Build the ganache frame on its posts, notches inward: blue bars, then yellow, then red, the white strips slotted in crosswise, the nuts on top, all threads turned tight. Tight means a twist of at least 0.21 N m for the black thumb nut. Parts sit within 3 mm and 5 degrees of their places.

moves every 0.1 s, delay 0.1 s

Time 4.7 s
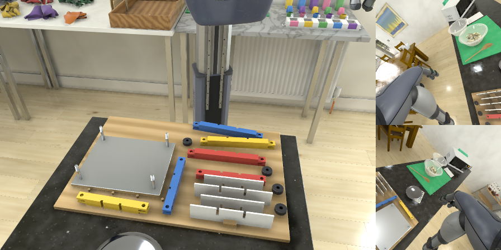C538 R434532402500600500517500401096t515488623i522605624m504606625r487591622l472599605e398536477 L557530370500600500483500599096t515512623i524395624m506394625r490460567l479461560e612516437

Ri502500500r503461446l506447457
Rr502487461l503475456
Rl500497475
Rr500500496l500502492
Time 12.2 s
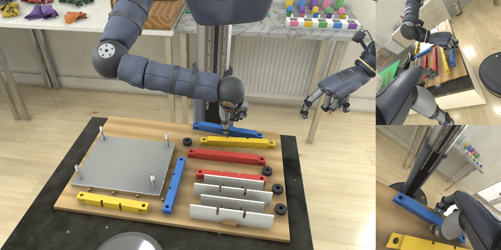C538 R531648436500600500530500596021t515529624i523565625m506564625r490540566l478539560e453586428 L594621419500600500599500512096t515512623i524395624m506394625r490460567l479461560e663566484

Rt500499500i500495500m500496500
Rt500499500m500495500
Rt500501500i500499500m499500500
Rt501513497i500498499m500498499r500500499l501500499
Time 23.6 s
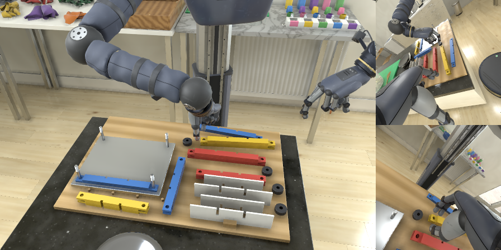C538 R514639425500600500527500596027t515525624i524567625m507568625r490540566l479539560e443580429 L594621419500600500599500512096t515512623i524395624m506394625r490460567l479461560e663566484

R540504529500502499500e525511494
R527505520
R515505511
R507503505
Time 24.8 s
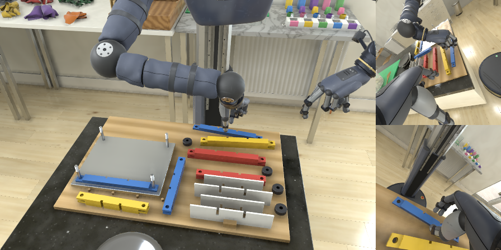C538 R531647436500600500530500595027t515525624i524567625m507568625r490540566l479539560e452586428 L594621419500600500599500512096t515512623i524395624m506394625r490460567l479461560e663566484

R500514500
R500510500
R500506500
hold
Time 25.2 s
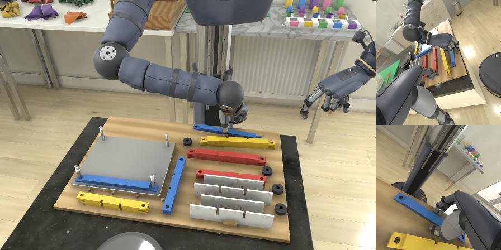C538 R531651436500600500530500595027t515525624i524567625m507568625r490540566l479539560e453588429 L594621419500600500599500512096t515512623i524395624m506394625r490460567l479461560e663566484

R499501500
hold
Rt500501500
R500501500t500504500i500496500m500496500
Rt500505500i500495500m500495500
Rt500505500
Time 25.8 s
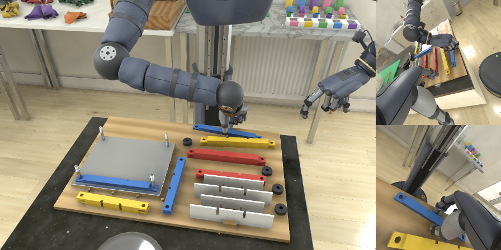C538 R531651436500600500530500595023t515526625i524564625m507565625r490540566l479539560e453588429 L594621419500600500599500512096t515512623i524395624m506394625r490460567l479461560e663566484

Rt500506500i499495500m500495500
Rt500507499i499495500m500495500
Rt500508499i500495500m500495500
Rt500504499i500499500m500499500
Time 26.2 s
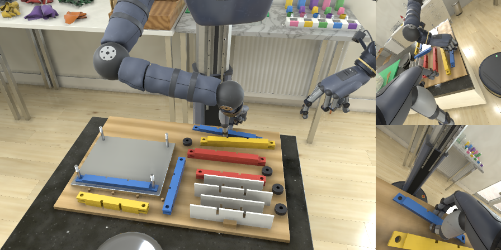C538 R530651436500600499530501595017t515527625i524560626m507560626r490540566l479539560e453588429 L594621419500600500599500512096t515512623i524395624m506394625r490460567l479461560e663566484

Rt501515496i499496498m499496498r500500499l500500499
Rt502525491i498491496m499491495r500500497l501500497
Rt503533487i498487494m499487493
Rt503531488i498487495r500500497
R500498502r500500497l501500498
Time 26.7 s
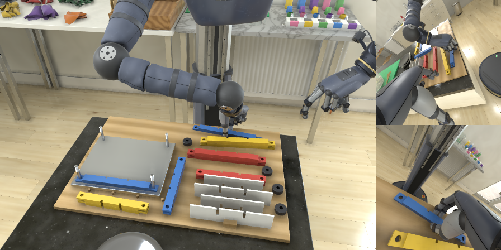C538 R530651436500600499530501595014t515530625i524559625m506559625r490540564l479539557e453588429 L594621419500600500599500512096t515512623i524395624m506394625r490460567l479461560e663566484

R500494502m499488494r500500497l500500498
R500485500r500500497l500500498
R500478499t503529489r500500497l500500498
R499479500
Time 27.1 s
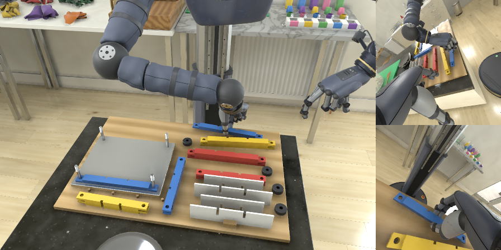C538 R531647436500600500530500595014t515530624i524559625m507559625r490540560l479539555e452586428 L594621419500600500599501512096t515512623i524395624m506394625r490460567l479461560e663566484

R500484501r500501497l500501498
R500491500
R500497500
Rr499501499l500501499
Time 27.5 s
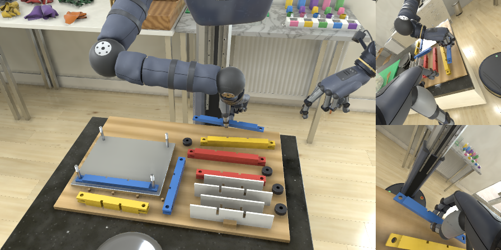C538 R530641436500600500530500595014t515530624i524559625m507559625r491541557l479540552e451584428 L594621419500600500599500512096t515512623i524395624m506394625r490460567l479461560e663566484

hold
Rl501498502
Rl501498502
hold
Rr500501499l502499501
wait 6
R500494500
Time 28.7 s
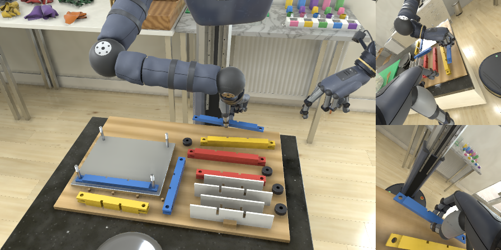C538 R530641436500600500530500595014t515530624i524559625m507559625r490542557l480538554e451584428 L594621419500600500599500512096t515512623i524395624m506394625r490460567l479461560e663566484

R499488500500501500500
R496482499500505500500
R491480498500511500500
R483481496500520500500e467487509
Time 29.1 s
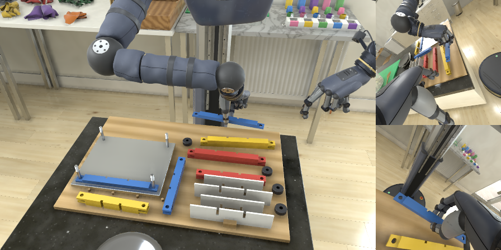C538 R529636436500600500535500594014t515530624i524559625m507559625r490542557l480538554e447582428 L594621419499600500599501512096t515512623i524395624m506394625r490460567l479461560e663566484

R475485495500529500500e454486518
R469491494500538500500e445485529
R465498493500543500500
R463500493500544500500
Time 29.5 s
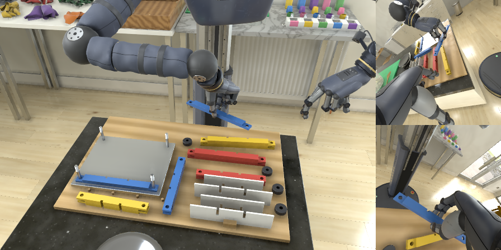C538 R519631433500600500573500568014t515530624i524559625m507559625r490542557l480538554e426575440 L594621419499600500599501512096t515512623i524395624m506394625r490460567l479461560e663566484

R463500493500545499500
R464500493500545499500
R464500492501545500500
R465499492501544500500
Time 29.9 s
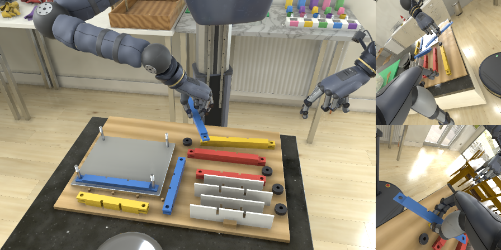C538 R503631430500600500600500508014t515530624i524559625m507559625r490542557l480538554e407564459 L594621419499600500599501512096t515512623i524395624m506394625r490460567l479461560e663566484

R466500493500543500500
R467500494500541500500
R469500494500539500500
R470500493500538500500
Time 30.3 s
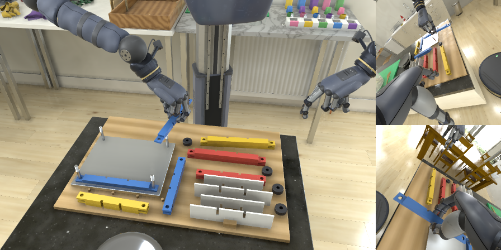C538 R488631428500600500586500449014t515530624i524559625m507559625r490542557l480538554e399551472 L594621419499600500599501512096t515512623i524395624m506394625r490460567l479461560e663566484

R470500493500538500500
R469499492500539500500
R467499492500542500500
R466500492499543500500
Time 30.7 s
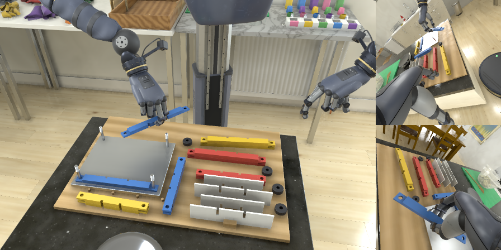C538 R475631425500600500545500411014t515530624i524559625m507559625r490542557l480538554e398544476 L594621419500600500599501512096t515512623i524395624m506394625r490460567l479461560e663566484

R469502493499539500500
R474504494500533500500
R482506496500524500500
R489506497500515500500
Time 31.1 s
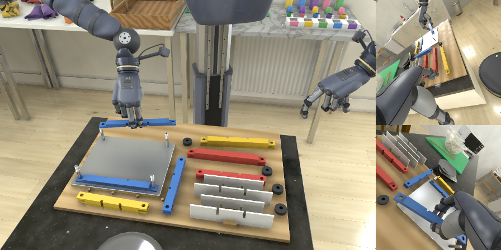C538 R462632422501600499493499400014t515530624i524559625m507559625r490542557l480538554e398546476 L594621419500600500599500512096t515512623i524395624m506394625r490460567l479461560e663566484

R495505499
R498503500
R500502500
hold
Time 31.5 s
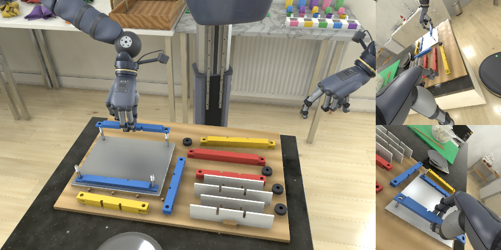C538 R460634422501600499484499401014t515530624i524559625m507559625r490542557l480538554e398547475 L594621419500600500599500512096t515512623i524395624m506394625r490460567l479461560e663566484

hold
R500500500500501500500
R500501500500501501500
R501502499
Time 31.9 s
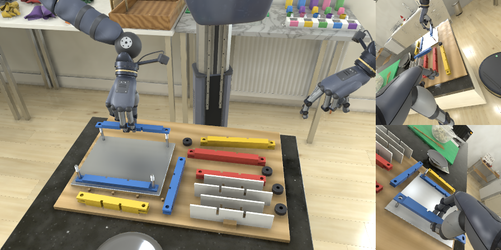C538 R460634422500600499484499401014t515530624i524559625m507559625r490542557l480538554e398548475 L594621419500600500599500512096t515512623i524395624m506394625r490460567l479461560e663566484

R501502499
R500502500
R500503500
R500504500
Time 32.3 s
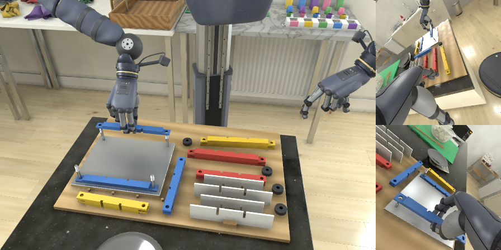C538 R460635422500600499484499401014t515530624i524559625m507559625r490542557l480538554e399549474 L594621419500600500599500512096t515512623i524395624m506394625r490460567l479461560e663566484

hold
hold
hold
R500505501
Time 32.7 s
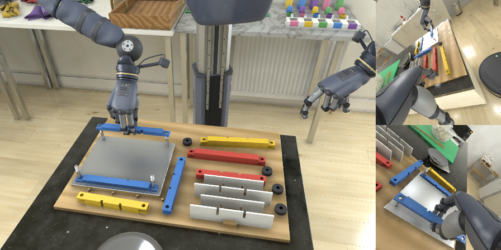C538 R460636421500600499484499401014t515530624i524559625m507559625r490542557l480538554e399550474 L594621419500600500599500512096t515512623i524395624m506394625r490460567l479461560e663566484

R500509501
R500509501500501500500
R499507502
R499505501
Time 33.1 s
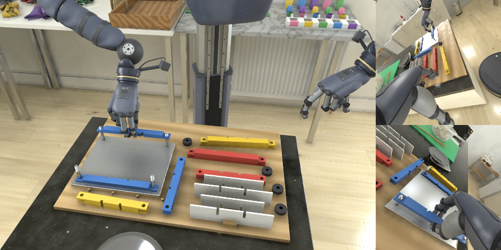C538 R460639422500600499483499401014t515530624i524559625m507559625r490542557l480538554e399552474 L594621419500600500599500512096t515512623i524395624m506394625r490460567l479461560e663566484

R500503500
R501501499
R501501498
R502501497
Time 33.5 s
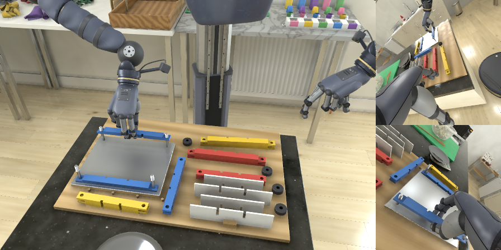C538 R460640422500600499483499401014t515530624i524560625m507560625r490542557l480538554e399553474 L594621419500600500599500512096t515512623i524395624m506394625r490460567l479461560e663566484

hold
R500500500
R500501501
R500502501
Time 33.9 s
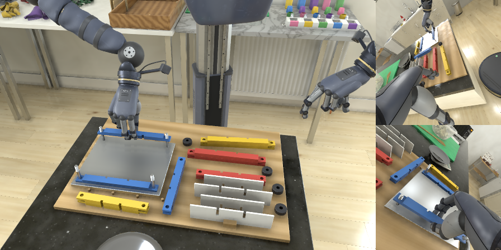C538 R460641422500600499483499401014t515530624i524560625m507560625r490542557l480538554e399554473 L594621419500600500599500512096t515512623i524395624m506394625r490460567l479461560e663566484

R500501500
hold
hold
R500504501
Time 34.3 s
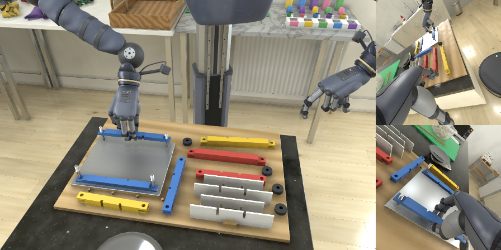C538 R460641422500600499483499401014t515530624i524560625m507560625r490542557l480538554e399554473 L594621419500600500599500512096t515512623i524395624m506394625r490460567l479461560e663566484

R500510501
R500513501
R500513501500499500500
R500511501
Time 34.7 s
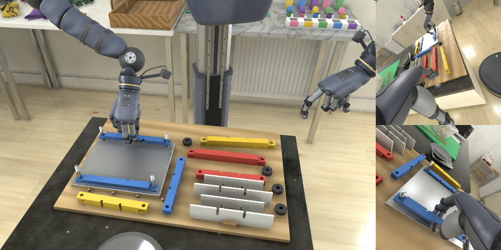C538 R460646422500600499483499401014t515530624i524560625m507560625r490542557l480538554e400557473 L594621419500600500599500512096t515512623i524395624m506394625r490460567l479461560e663566484

R500507501
R500503500
hold
hold
Rt502522493i498490497m499490496l500500501
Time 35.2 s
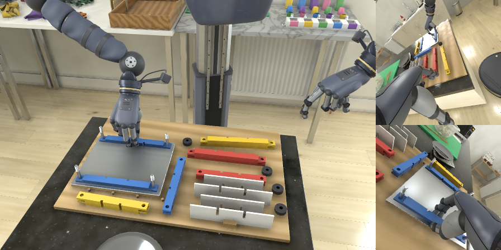C538 R460648422500600499484499401014t515530624i524560625m507560625r490542557l480538554e400558473 L594621419500600500599500512096t515512623i524395624m506394625r490460567l479461560e663566484

Rt501508498i499497499m500497499l500500501
Rt500499500i500501500m500501500l501500500
Rt500498500i500502500m500502500l501500500
Rt500497500i500503500m500503500
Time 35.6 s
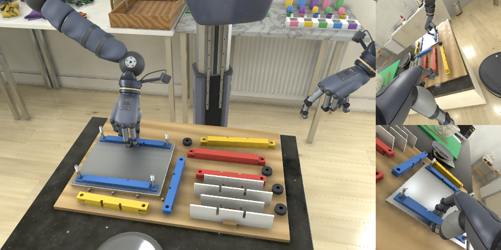C538 R460648422500600499484499401018t515528625i524562625m507562625r490542556l480538554e400558473 L594621419500600500599500512096t515512623i524395624m506394625r490460567l479461560e663566484

Rt500496500i500504500m500504500
Ri500505500m500505500r500500503l500500503
Rt500498500m500504500r500499503
Rr500498507
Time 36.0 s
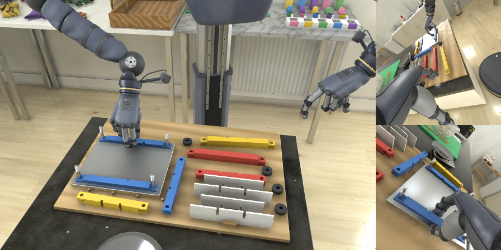C538 R460648422500600499484499401026t515525625i524567625m506567625r490542559l479538556e400558473 L594621419500600500599500512096t515512623i524395624m506394625r490460567l479461560e663566484

Rt500501500i500501500l500500502
Rr500499504
R500497501r500500502
R501494500500499500500r500500502l500501501
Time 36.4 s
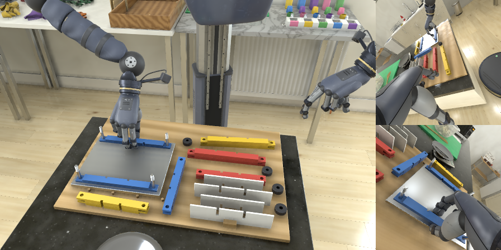C538 R460648422500600499484499401027t515526625i524568625m507567625r490540564l479538558e400558473 L594621419500600500599500512096t515512623i524395624m506394625r490460567l479461560e663566484

R504490495500495500500r500500502
R508488489500489500500l500501501
R514488481500479500500
R520490474500471500500
